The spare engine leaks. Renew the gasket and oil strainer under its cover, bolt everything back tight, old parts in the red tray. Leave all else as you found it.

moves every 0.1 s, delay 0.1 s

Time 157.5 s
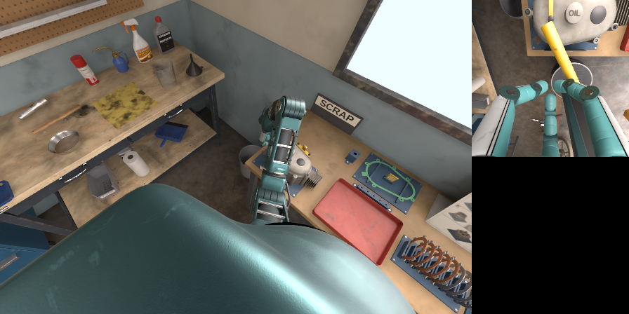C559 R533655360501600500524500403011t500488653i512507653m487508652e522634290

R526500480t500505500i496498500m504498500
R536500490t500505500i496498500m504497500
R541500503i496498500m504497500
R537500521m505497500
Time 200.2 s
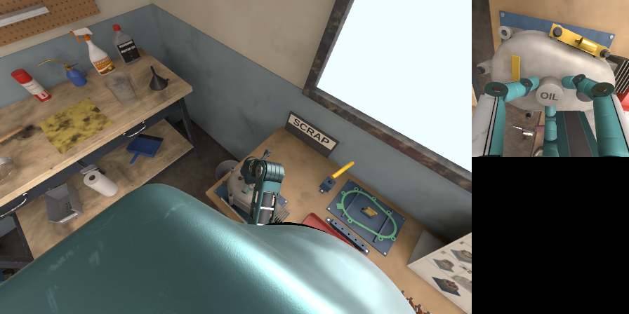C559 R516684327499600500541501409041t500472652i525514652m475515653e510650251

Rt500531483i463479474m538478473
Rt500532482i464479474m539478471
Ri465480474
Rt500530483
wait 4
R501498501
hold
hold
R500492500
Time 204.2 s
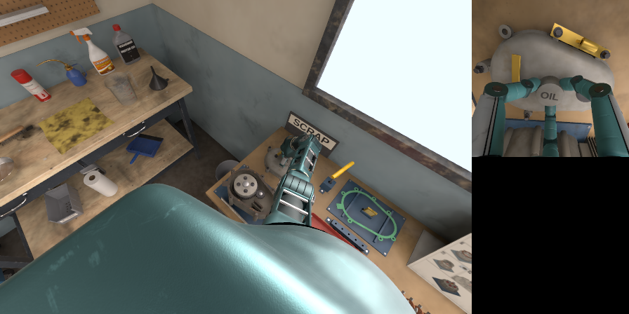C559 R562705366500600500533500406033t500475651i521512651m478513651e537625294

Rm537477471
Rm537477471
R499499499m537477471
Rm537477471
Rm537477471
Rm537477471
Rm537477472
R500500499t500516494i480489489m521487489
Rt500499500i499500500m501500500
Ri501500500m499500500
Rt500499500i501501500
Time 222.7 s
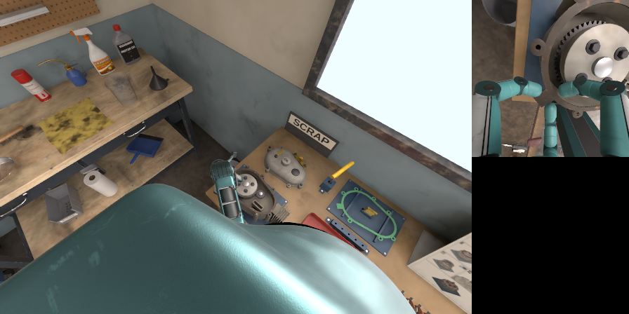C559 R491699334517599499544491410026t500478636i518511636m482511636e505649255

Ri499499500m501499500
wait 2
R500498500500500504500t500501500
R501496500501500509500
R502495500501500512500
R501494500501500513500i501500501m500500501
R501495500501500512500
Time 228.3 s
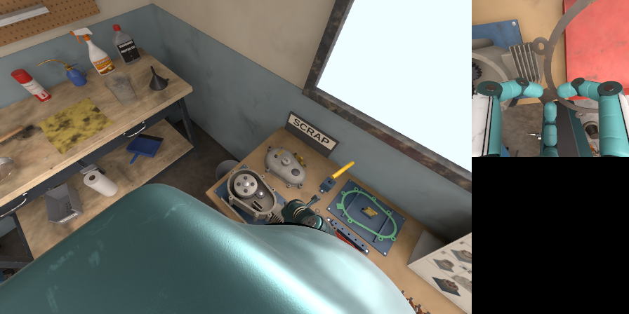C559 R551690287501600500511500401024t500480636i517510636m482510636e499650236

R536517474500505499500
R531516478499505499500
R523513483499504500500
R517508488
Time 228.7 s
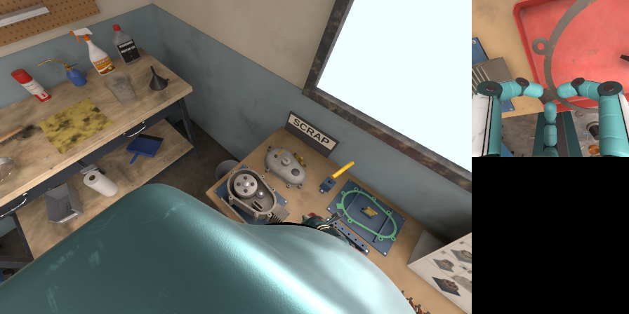C559 R566696276501600500503500400024t500480636i517510636m482510636e503650241

R509504493
R503501498499501499500
R499500500
hold
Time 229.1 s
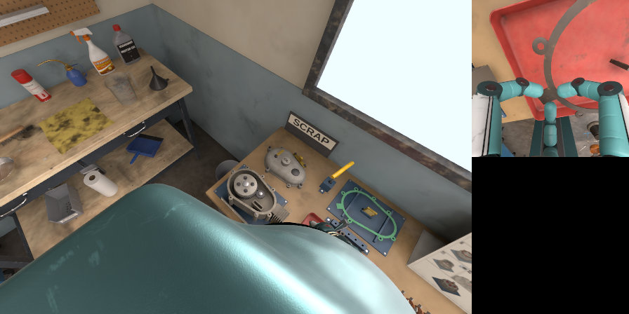C559 R571699273501600499501499400024t500480636i517510636m482510636e506650241

hold
hold
R501509498500499500500
R501518496
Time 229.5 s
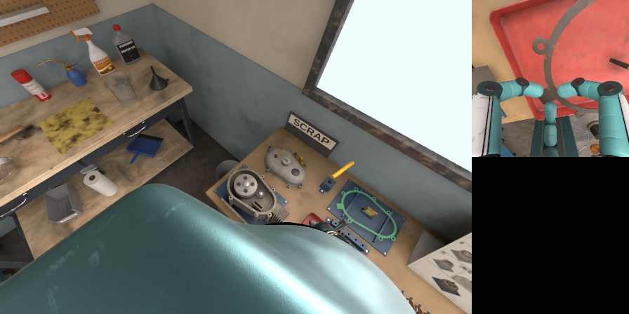C559 R571699273502600499501499400024t500480636i517510636m482510636e506650241

R500524497500499500500
R500527498
R500528499
R500525500
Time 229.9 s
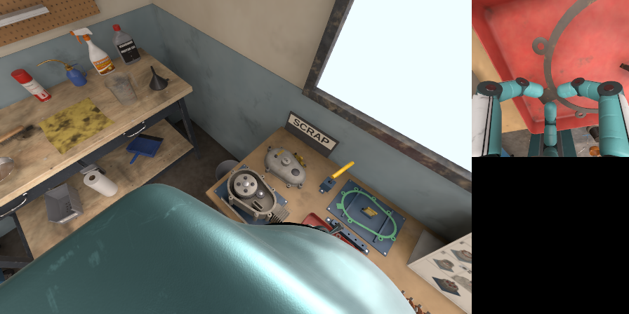C559 R571709272501600499502499400024t500480636i517510636m482510636e506650241

R500519500
R500514500
R500511500
R500510500
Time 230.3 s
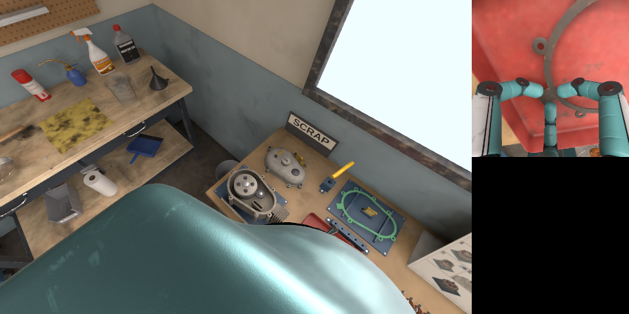C559 R571717272501600499502499400024t500480636i517510636m482510636e506650241

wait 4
Rm501500500
Rt500499500i501500500m499500500
Rt500498500i501501500m499501500
Rt500497500i502501500m498501500
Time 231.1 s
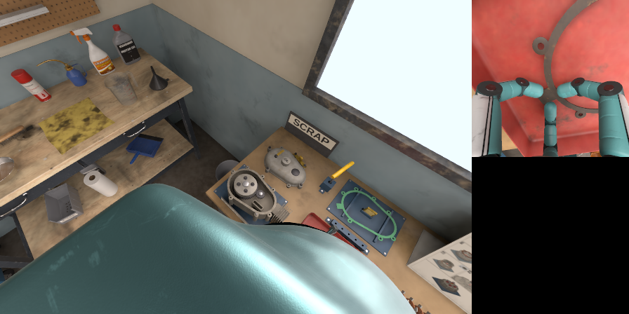C559 R571719272502600499502499400024t500479636i517510636m483510636e506650241

Rt500497500i503502500m497502500
Rt500495500i505503500m495503500
hold
hold
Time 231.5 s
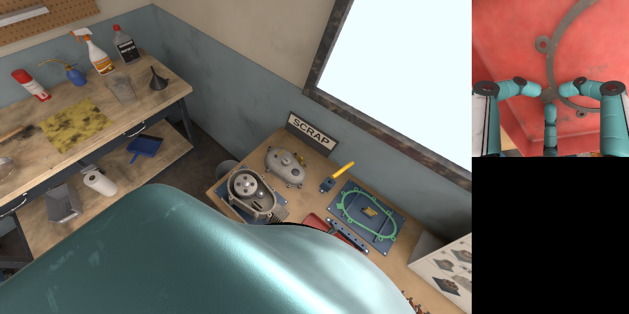C559 R571719272502600499502499400030t500476636i520512636m480512636e506650241

Ri502501500
hold
R500495500
R500489500
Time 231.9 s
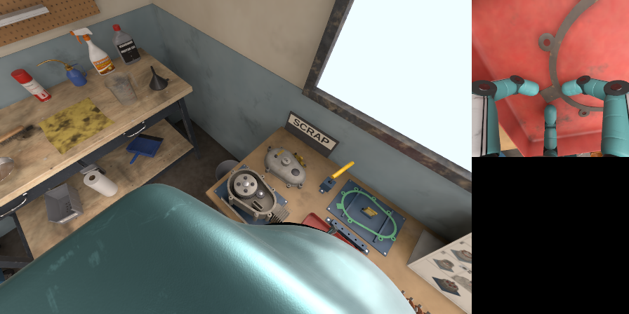C559 R571719272502600499502499400037t500473636i523513636m477513636e506650241

R500481500
R500476500
R500471500
R500468500
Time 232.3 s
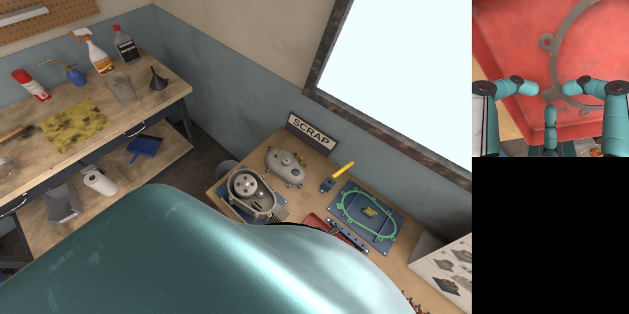C559 R571712272502600499502499400037t500473636i524514636m477513636e505650241

R500471500500500501500
R500477500
R500488500
R500496500
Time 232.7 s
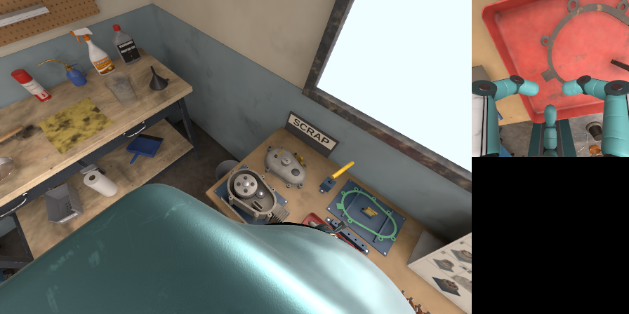C559 R571700272501600499502499400037t500473636i524514636m477513636e506650241

hold
hold
R507500504500497500500
R514500508500493500500
R523500514500489499500
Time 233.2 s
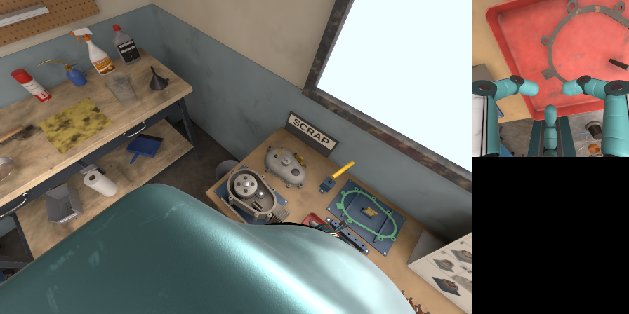C559 R572699272501600499504499400037t500473636i524514636m477513636e508650242

R529500517500487499500
R535499521500484499500
R538499522500483500500
R535499521500484500500
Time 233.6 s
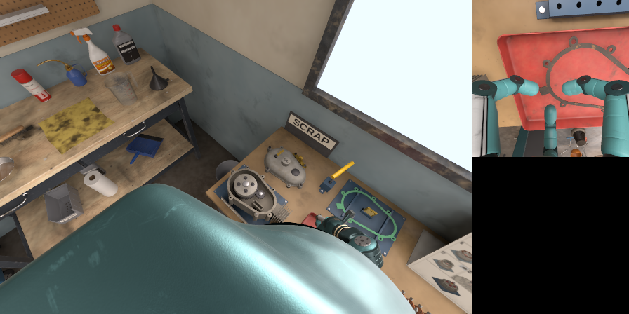C559 R583699279502600499522499402037t500473636i524514636m477513636e522649245

R529500517500486499500
R521500513501489499500
R515499508501493500500
R508499504500497500500
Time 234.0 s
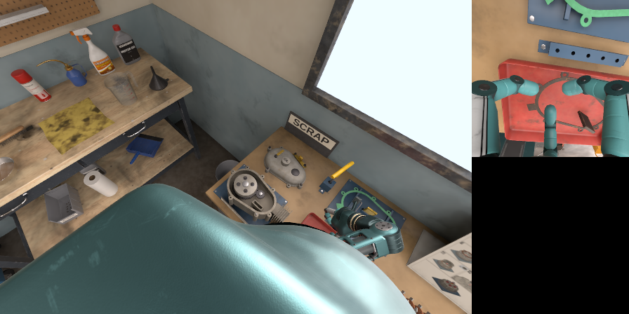C559 R595699286503600500541498409037t500473636i524514636m477513636e538644251

hold
hold
hold
B504500500
B516500500
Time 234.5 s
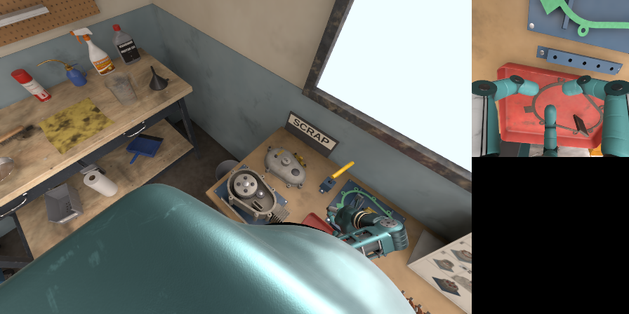C559 R598699287503600500544498410037t500473636i524514636m477513636e541643252

B532500500
B546500500
B553500500
B554500500
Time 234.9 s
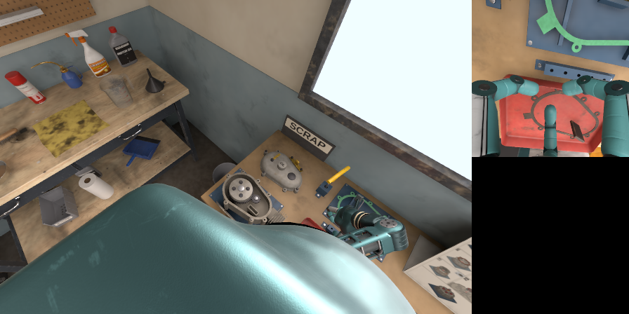C559 R598698288503600500544499410037t500473636i524514636m477513636e542643253

B547500500
B534500500
B516500500
hold
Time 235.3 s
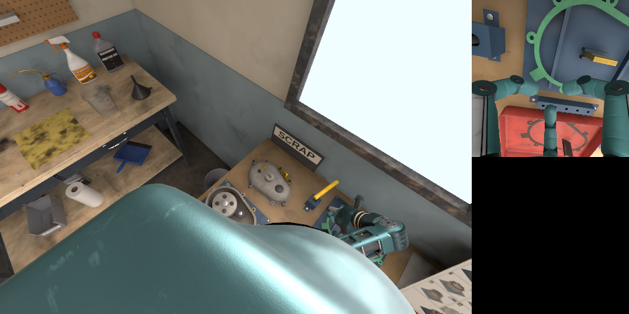C559 R597700286502600499544498410037t500473636i524514636m477513636e539643250

hold
hold
hold
hold
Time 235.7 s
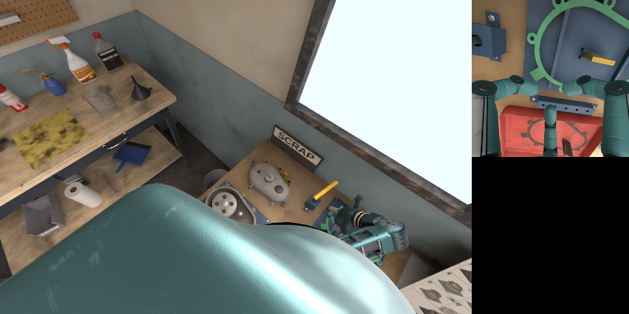C559 R598699288503600500544498410037t500473636i524514636m477513636e542643253

hold
hold
hold
hold
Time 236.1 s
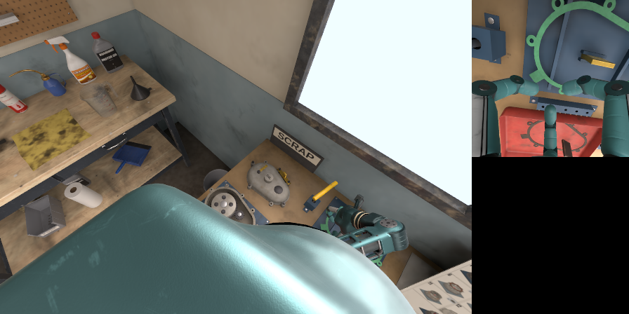C559 R597699287503600500544498410037t500473636i524514636m477513636e540643251

hold
hold
hold
hold
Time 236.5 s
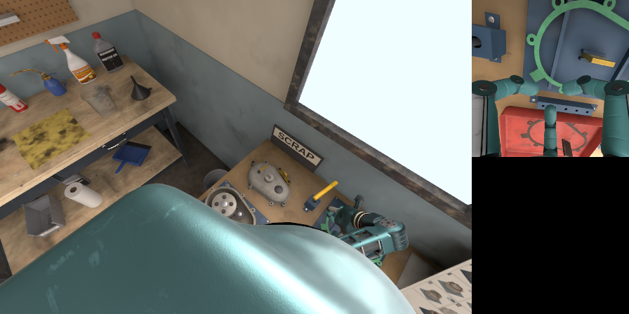C559 R598699287503600500544498410037t500473636i524514636m477513636e541643252

hold
hold
R497508502
R495516505
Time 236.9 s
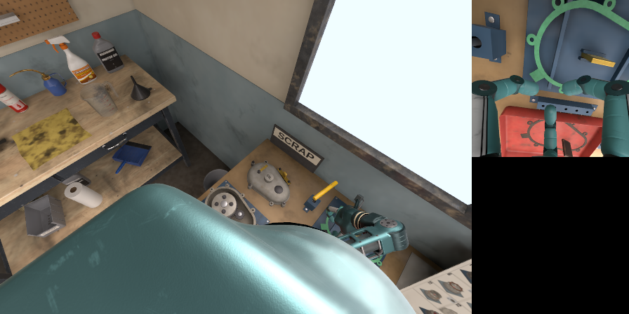C559 R598699287503600500544498410037t500473636i524514636m477513636e541643252

R493522506
R492523506
R492524506
R494523505
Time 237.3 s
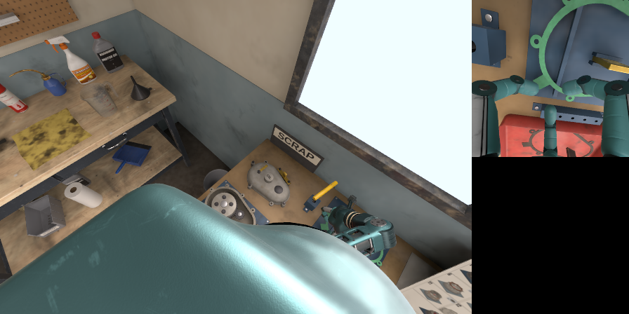C559 R595707289503600499544498410037t500473636i524514636m477513636e539644252

R496520503
R498515501
R500508500
hold
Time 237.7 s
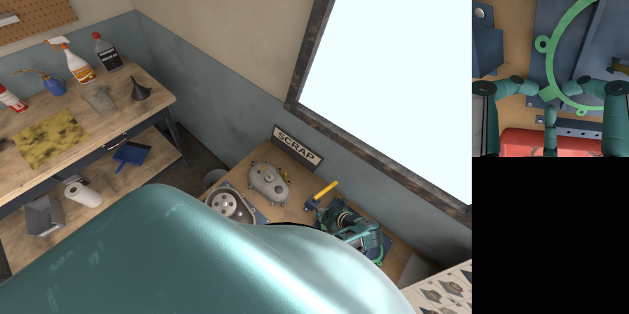C559 R593715291503600499544498410037t500473636i524514636m477513636e538644253

Ri500500501
Rt500503501i498499501m502499501
Rt500505501i496498501m504498501
hold
Rt500500499i499499499m501499499
